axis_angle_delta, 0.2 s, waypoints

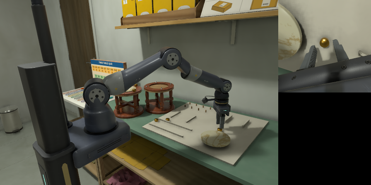R 605 -329 53, -1 0 -100, 72 69 0, 42. Base. Camera -372 -746 583, 65 70 -31, 72 -69 -7

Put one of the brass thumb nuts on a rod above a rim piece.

position: 0.0 -0.1 -2.7; rotation: -0.29 -0.95 -0.08 0.1
base: 0.0 0.0 0.0
